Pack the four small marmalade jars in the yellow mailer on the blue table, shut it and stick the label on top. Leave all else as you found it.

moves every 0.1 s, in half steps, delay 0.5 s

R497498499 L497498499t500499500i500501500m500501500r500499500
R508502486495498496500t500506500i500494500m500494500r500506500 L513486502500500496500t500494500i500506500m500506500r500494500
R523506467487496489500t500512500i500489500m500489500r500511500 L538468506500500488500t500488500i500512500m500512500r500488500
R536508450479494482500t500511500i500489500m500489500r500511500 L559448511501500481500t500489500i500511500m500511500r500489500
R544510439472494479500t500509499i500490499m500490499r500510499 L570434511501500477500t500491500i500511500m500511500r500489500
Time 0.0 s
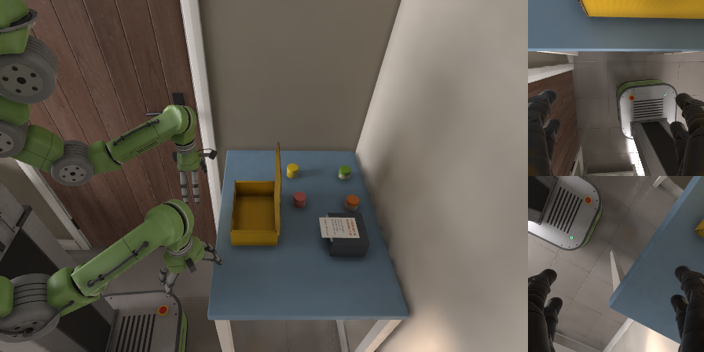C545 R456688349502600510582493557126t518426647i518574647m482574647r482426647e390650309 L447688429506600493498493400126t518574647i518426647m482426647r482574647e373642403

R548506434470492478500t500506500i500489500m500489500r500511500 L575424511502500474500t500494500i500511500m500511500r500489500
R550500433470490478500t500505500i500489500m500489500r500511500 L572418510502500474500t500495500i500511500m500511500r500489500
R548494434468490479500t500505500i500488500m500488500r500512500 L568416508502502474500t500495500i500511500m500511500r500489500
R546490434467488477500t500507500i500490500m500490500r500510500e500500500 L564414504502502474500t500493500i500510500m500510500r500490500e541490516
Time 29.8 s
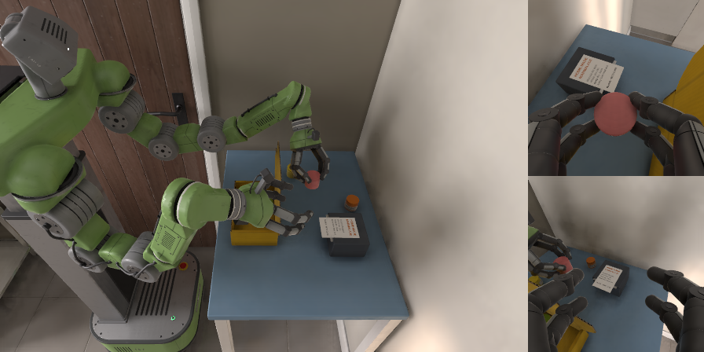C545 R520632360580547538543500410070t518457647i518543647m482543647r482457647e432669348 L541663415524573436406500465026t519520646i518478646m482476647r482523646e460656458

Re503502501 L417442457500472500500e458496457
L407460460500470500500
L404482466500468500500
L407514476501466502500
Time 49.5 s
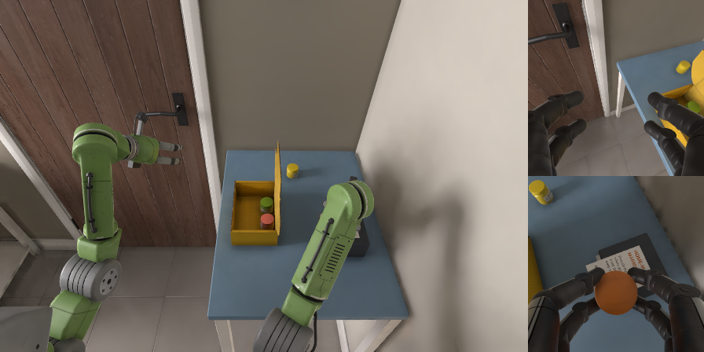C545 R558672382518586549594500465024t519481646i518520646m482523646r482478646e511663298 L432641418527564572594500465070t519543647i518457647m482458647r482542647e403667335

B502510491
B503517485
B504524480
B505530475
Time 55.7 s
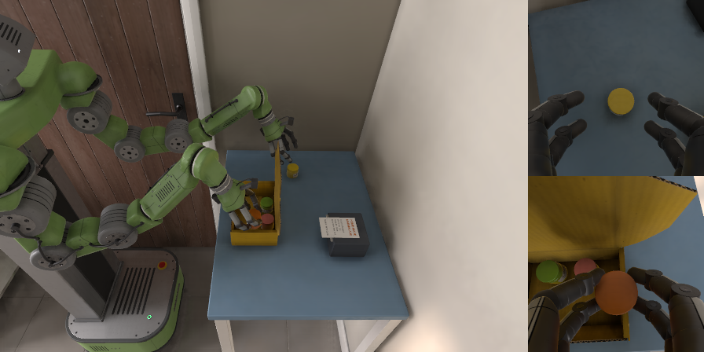C545 R496681391552586499498500400023t519481646i518520646m482523646r482478646e404673375 L528689470551584482466500406070t519543647i518457647m482458647r482542647e427669471

Ri502479492m502473489r502526489
R497498499500500500500i502479492m502473489r502526489
Ri502479492m502473489r502526489
Ri502479492m502473489r502526489
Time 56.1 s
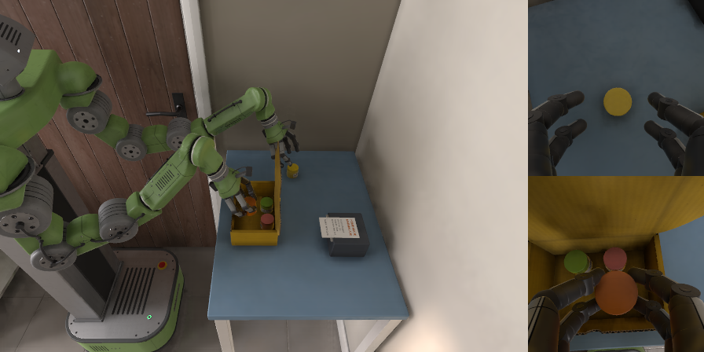C545 R492683403552585498497500400023t519481646i518520646m482523646r482478646e401674379 L528691469548586480462500407070t519543647i518457647m482458647r482542647e428668471

R498498497i502479492m502473489r502526489
Ri502479492m502473489r502526489
Ri502479492m502473489r502526489 L498498497
R497498499i502479492m502473489r502526489
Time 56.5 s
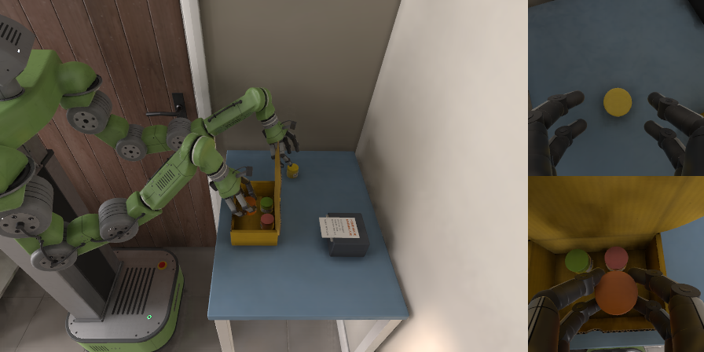C545 R492683404551586499498500400023t519481646i518520646m482523646r482478646e401673379 L528691469548586480462500407070t519543647i518457647m482458647r482542647e428668471

Ri502479492m502473489r502526489
Ri502479492m502473489r502526489
Ri502479492m502473488r502526489
R499508498i502479492m502473488r502526489 L498504497t500496500i500504500m500504500r500496500
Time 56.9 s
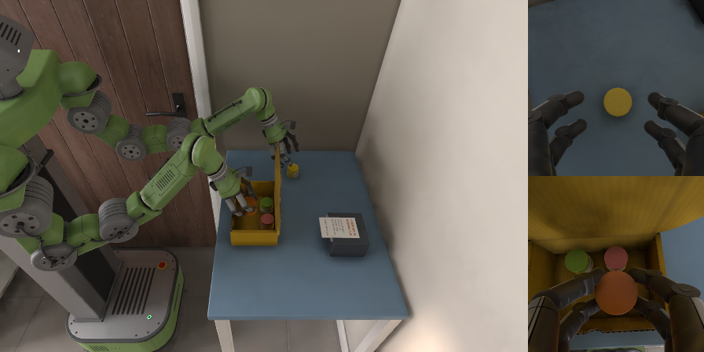C545 R492683404551586499498500400023t519481646i518520646m482523646r482478646e401673379 L528691469548586480462500407070t519543647i518457647m482458647r482542647e428668471

R501530497i502479492m502473489r502526489 L503518494t500495500i500505500r500495500
R503550498i502479492m502473489r502526489 L508528493t500495500i500505500m500505500r500495500
R505562497i502479492m502473489r502526489 L509530495t500495500i500505500m500505500r500495500
R505560497i502479492m502473489r502526489 L506530494t500495500i500505500m500505500r500495500
R502548499i502479492m502473489r502526489 L506528494500500500500t500495500i500505500m500505500r500495500
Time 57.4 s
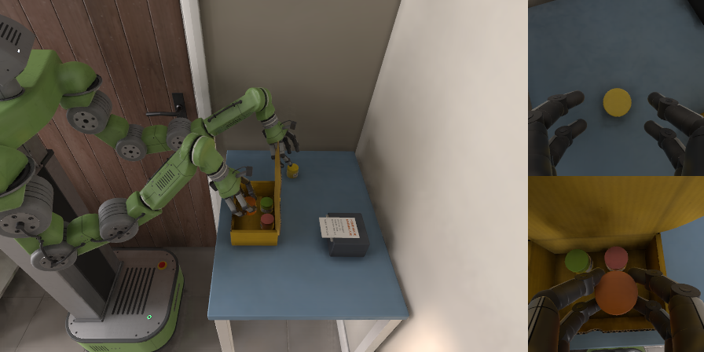C545 R492683404552586499498500400023t519481646i518520646m482523646r482478646e401673379 L529691469548586481462500407070t519542647i518457647m482458647r482542647e428668471

R500536500i502479492m502473489r502526489 L507528496t500495500i500505500m500506500r500495500
R499530498i502479492m502473489r502526489 L507526496t500495500i500505500m500506500r500495500
R501520497i502479492m502473489r502526489 L504522495t500495500i500505500m500506500r500495500
R499508498i502479492m502473489r502526489 Lt500495500i500505500m500506500r500494500
